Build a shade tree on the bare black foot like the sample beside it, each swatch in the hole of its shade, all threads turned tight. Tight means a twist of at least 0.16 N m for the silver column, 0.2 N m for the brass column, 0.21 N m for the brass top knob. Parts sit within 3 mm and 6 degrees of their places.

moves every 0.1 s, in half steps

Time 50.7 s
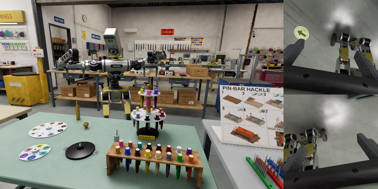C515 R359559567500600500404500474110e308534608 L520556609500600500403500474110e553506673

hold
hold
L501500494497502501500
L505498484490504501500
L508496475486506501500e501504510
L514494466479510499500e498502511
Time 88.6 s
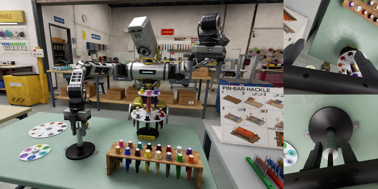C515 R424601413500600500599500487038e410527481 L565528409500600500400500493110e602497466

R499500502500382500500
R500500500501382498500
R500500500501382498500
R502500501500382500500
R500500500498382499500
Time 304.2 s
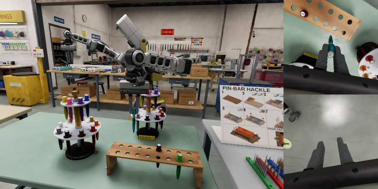C515 R339522591500600500401500488029e401490620 L490561393500600499400500494013e547517435

L415444570
L411444570503500499500
L410444567
L409446564e429464497
L407446560
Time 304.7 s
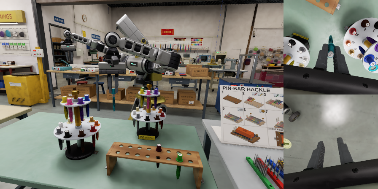C515 R339522591500600500401500488029e401490620 L465545412500600500400500494013e531510433

L403446556
L399450551
L395458542
L392470528
L404484512
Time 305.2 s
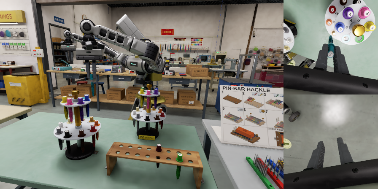C515 R339522591500600500401500488029e401490620 L437532424501600500400501494013e503501439

L427494497
L457498490
L484500492
hold
hold
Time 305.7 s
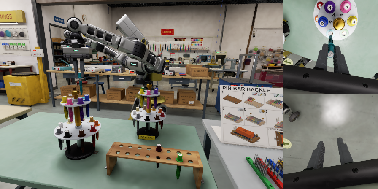C515 R339522591500600500401500488029e401490620 L427532424500600500400500494013e491500445

hold
L501518498
L501536498
L501548498
L500554500
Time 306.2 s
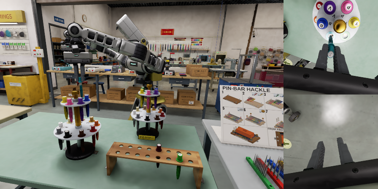C515 R339522591500600500401500488029e401490620 L427538423500600500400500494013e493503443

L500568500
L500578500
L502568501
L502548501
L497524501
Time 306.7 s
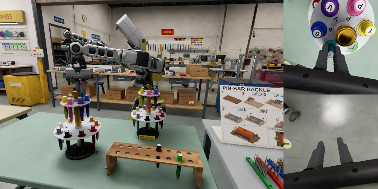C515 R339522591500600500401500488029e401490620 L427555423500600500400500494013e496511439

hold
L497500501
hold
hold
L500500500500500500516
hold
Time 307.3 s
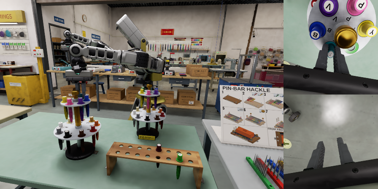C515 R339522591500600500401500488029e401490620 L426557424500600500400500494013e496512439

hold
hold
L500482500
L500454500e496474507
L502436501e497464510
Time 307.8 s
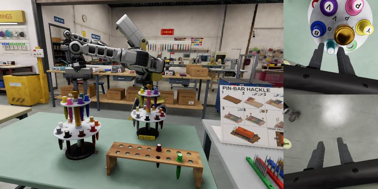C515 R339522591500600500401500488029e401490620 L426552424500600500400500494029e495509440

L505432499
L524450487497498501500
L553478471493496500500
L584504455491494499500
L602520447491494499500
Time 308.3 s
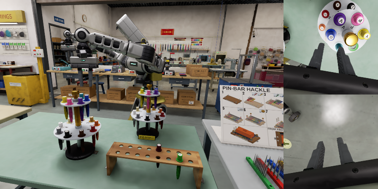C515 R339522591500600500401500488029e401490620 L437542418500600496400500492029e505505437

L610532443492492498500
L611538444492492498500
L609542444491494499500
L609542444489494498500
L609542444490492497500
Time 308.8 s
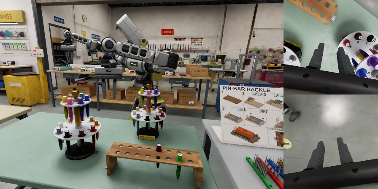C515 R339522591500600500401500488029e401490620 L468553402501599487401499485029e533513433

L609542444490492497500
L609542444489492498500
L609540444489492498500
L609540444490492497500
L609542444490492497500
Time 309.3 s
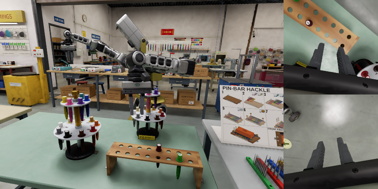C515 R339522591500600500401500488029e401490620 L498564386505597478403500478029e555520438

L609542444489492498500
L609542444490492497500
L609542444490492497500
L607542443490494497500
L589550454492494498500
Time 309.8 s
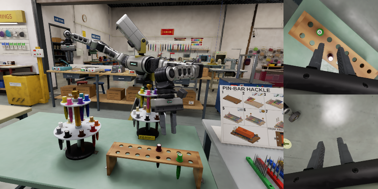C515 R339522591500600500401500488029e401490620 L525575372509595470404500471029e567523444

L556562473494496499500
L526566488
L508562495
L500554500
L499550502
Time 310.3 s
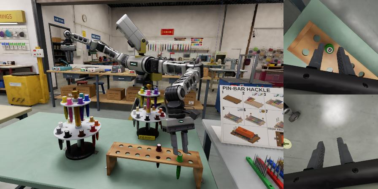C515 R339522591500600500401500488029e401490620 L536593367510594467405500469029e567524444

L498536499
L498516499
hold
hold
L502500501500500500483
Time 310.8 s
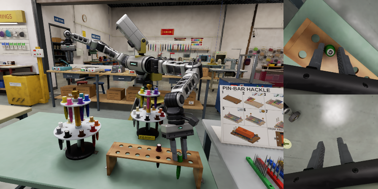C515 R339522591500600500401500488029e401490620 L536597367510594467405500469029e566524444

hold
hold
hold
L500484500
L500458500
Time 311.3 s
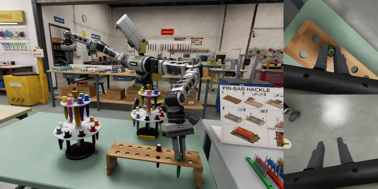C515 R339522591500600500401500488029e401490620 L536595367510594467405500469014e566524444

L498426499
L498398499
L491386499
L476386497
L445402497
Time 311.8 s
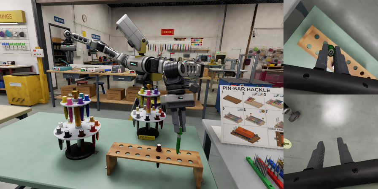C515 R339522591500600500401500488029e401490620 L532567366510594467405499469013e567523445

L414426504
L394442513
L389450524
L391454532
L393454540e440478480
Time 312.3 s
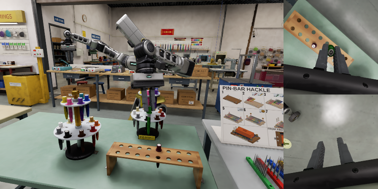C515 R339522591500600500401500488029e401490620 L506552371510594467405500469013e552520437

L396454544
L396452547
L395454549
L397454550
L401454552
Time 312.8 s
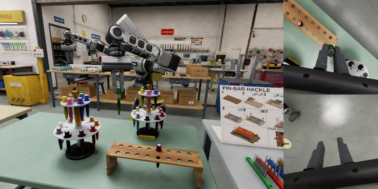C515 R339522591500600500401500488029e401490620 L475538386511594467405500469013e532513433

L401454555
L400454556e422450513
L400454556e422430525
L402452557e420426536
L404452558e416440542
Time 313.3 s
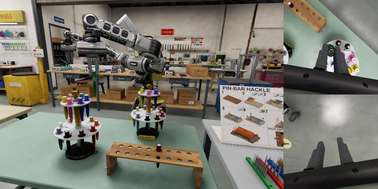C515 R339522591500600500401500488029e401490620 L450527400511594467405500469013e510498438

L404452558
L404456558
L405466559
L411480558500500500500
L423510549
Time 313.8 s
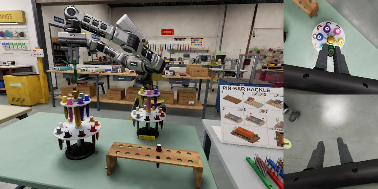C515 R339522591500600500401500488029e401490620 L424516417511594468405500469013e483491455

L440550536
L463570522
L481564512
L492540505
L496516502
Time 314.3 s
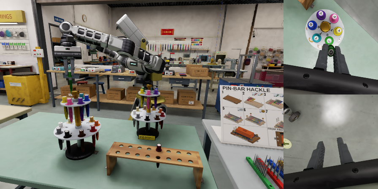C515 R339522591500600500401500488029e401490620 L415530423511594467405500469013e477497457

hold
hold
L501500498
hold
hold
L501500498
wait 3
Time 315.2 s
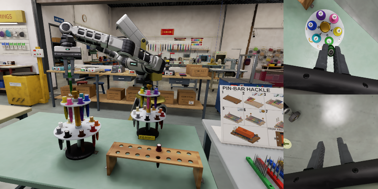C515 R339522591500600500401500488029e401490620 L415531423511594467405500469013e477497456

L503512488
L507526476
L507542481
L502554492
L499570497
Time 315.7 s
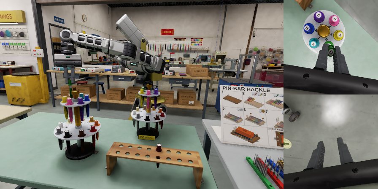C515 R339522591500600500401500488029e401490620 L416541419510594467405500469013e479501453

L500582500
L500574500
L500556500
L500528500
L498508499
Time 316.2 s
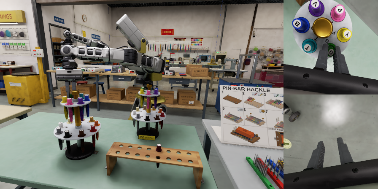C515 R339522591500600500401500488029e401490620 L416556419511594467405500469013e481509449

hold
hold
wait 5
L499500502500500500516
hold
L500500500
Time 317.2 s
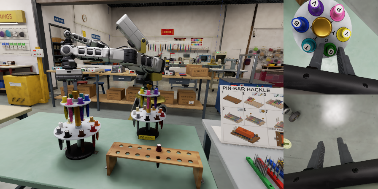C515 R339522591500600500401500488029e401490620 L416556419511594467405500469029e481509449

hold
L500484500
L500456500
L504436521503500502500
L507436554511500505500
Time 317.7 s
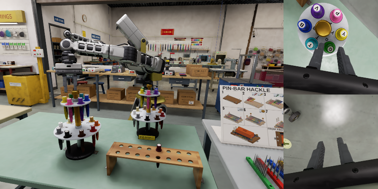C515 R339522591500600500401500488029e401490620 L416548421510594468405500469029e481505450

L514456585519500507500
L517484614525500508500
L519504626528500508500
L520510629528500508500
L519510615526500507500
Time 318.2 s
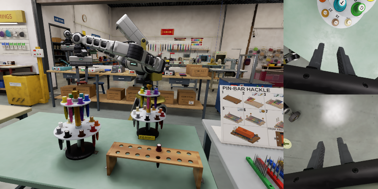C515 R339522591500600500401500488029e401490620 L420543451502599490405499469029e489503445

L515510587520500505500
L507506554512500503500
L503504523
L500502507
L500502500503500499500
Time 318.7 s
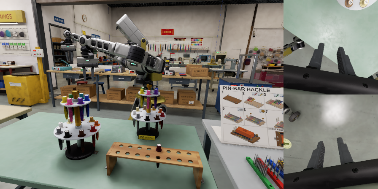C515 R339522591500600500401500488029e401490620 L423544464500600499405500469029e490505444

hold
hold
L500500500
hold
hold
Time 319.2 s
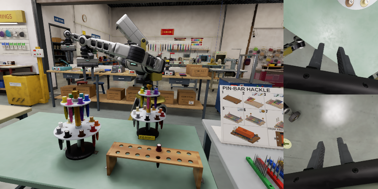C515 R339522591500600500401500488029e401490620 L423544464500600500405500469029e490505444

hold
hold
hold
hold
hold
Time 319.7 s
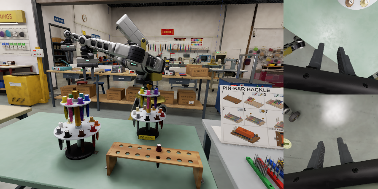C515 R339522591500600500401500488029e401490620 L423544464500600500405500469029e490505444

done
